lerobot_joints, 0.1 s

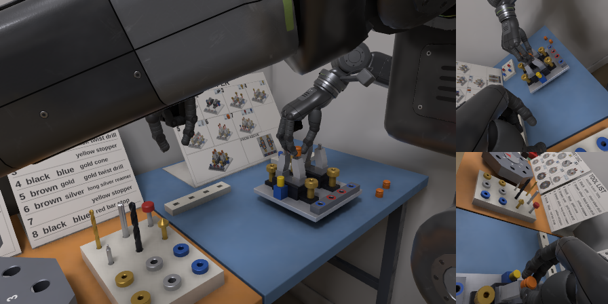R joints 37 29 -46 108 62 -73 -19, 406 -35 159, 2 5 -100, 30 95 6, 9, tips 15 36 124, 24 59 125, 6 60 125, -10 43 56, -22 42 51. L joints 32 67 -26 116 98 -76 -39, 361 264 251, 0 1 -100, -26 96 0, 14, tips 15 -26 124, 15 -67 126, 6 -43 74, -10 -40 66, -21 -39 59. Torso joints 398. Base. Camera -147 421 425, 84 -42 -36, -46 -89 -4
{"right_j1.pos": 37.1, "right_j2.pos": 29.2, "right_j3.pos": -45.5, "right_j4.pos": 108.0, "right_j5.pos": 62.0, "right_j6.pos": -72.6, "right_j7.pos": -19.4, "right_grip.pos": 9, "right_thumb_x.pos": 15.0, "right_thumb_y.pos": 35.9, "right_thumb_z.pos": 123.9, "right_index_x.pos": 23.7, "right_index_y.pos": 59.5, "right_index_z.pos": 125.1, "right_middle_x.pos": 6.2, "right_middle_y.pos": 60.0, "right_middle_z.pos": 124.7, "right_ring_x.pos": -9.8, "right_ring_y.pos": 43.4, "right_ring_z.pos": 55.6, "right_little_x.pos": -22.0, "right_little_y.pos": 41.7, "right_little_z.pos": 50.8, "left_j1.pos": 31.5, "left_j2.pos": 66.8, "left_j3.pos": -25.7, "left_j4.pos": 116.3, "left_j5.pos": 98.1, "left_j6.pos": -76.5, "left_j7.pos": -38.8, "left_grip.pos": 14, "left_thumb_x.pos": 14.8, "left_thumb_y.pos": -26.4, "left_thumb_z.pos": 124.3, "left_index_x.pos": 15.1, "left_index_y.pos": -67.2, "left_index_z.pos": 125.9, "left_middle_x.pos": 6.5, "left_middle_y.pos": -43.0, "left_middle_z.pos": 73.6, "left_ring_x.pos": -9.9, "left_ring_y.pos": -40.1, "left_ring_z.pos": 66.0, "left_little_x.pos": -21.2, "left_little_y.pos": -39.2, "left_little_z.pos": 59.2, "t1.pos": 397.6, "forward.pos": 0.0, "left.pos": 0.0, "turn_left.pos": 0.0}

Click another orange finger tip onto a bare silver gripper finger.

{"right_j1.pos": 36.4, "right_j2.pos": 29.1, "right_j3.pos": -45.9, "right_j4.pos": 107.2, "right_j5.pos": 61.6, "right_j6.pos": -71.7, "right_j7.pos": -20.3, "right_grip.pos": 0, "right_thumb_x.pos": 17.1, "right_thumb_y.pos": 56.0, "right_thumb_z.pos": 116.1, "right_index_x.pos": 21.8, "right_index_y.pos": 49.7, "right_index_z.pos": 121.3, "right_middle_x.pos": 5.9, "right_middle_y.pos": 50.2, "right_middle_z.pos": 120.1, "right_ring_x.pos": -9.9, "right_ring_y.pos": 43.6, "right_ring_z.pos": 55.4, "right_little_x.pos": -21.5, "right_little_y.pos": 41.2, "right_little_z.pos": 51.5, "left_j1.pos": 31.6, "left_j2.pos": 66.8, "left_j3.pos": -25.7, "left_j4.pos": 116.2, "left_j5.pos": 98.1, "left_j6.pos": -76.5, "left_j7.pos": -38.8, "left_grip.pos": 14, "left_thumb_x.pos": 14.9, "left_thumb_y.pos": -25.7, "left_thumb_z.pos": 124.3, "left_index_x.pos": 14.4, "left_index_y.pos": -66.2, "left_index_z.pos": 125.6, "left_middle_x.pos": 6.4, "left_middle_y.pos": -43.2, "left_middle_z.pos": 73.6, "left_ring_x.pos": -10.0, "left_ring_y.pos": -40.0, "left_ring_z.pos": 66.0, "left_little_x.pos": -20.5, "left_little_y.pos": -38.5, "left_little_z.pos": 58.5, "t1.pos": 397.5, "forward.pos": 0.0, "left.pos": -0.1, "turn_left.pos": 0.0}
